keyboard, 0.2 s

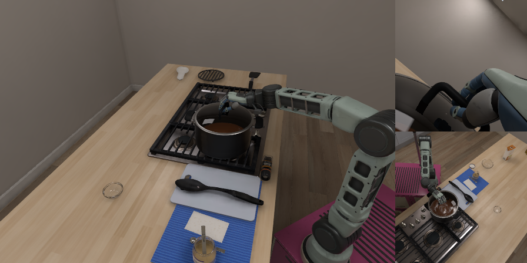R 93 592 975, -61 78 15, -75 -63 21, 0, tips 15 36 103, 18 47 105, 4 38 101, -10 39 100, -23 45 91. Camera 823, -2 59 81, 100 3 0

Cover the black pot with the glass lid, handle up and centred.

> z20 thumb 0 -12 1 index 0 12 1 middle 0 14 2 ring 0 17 2 little -1 11 0
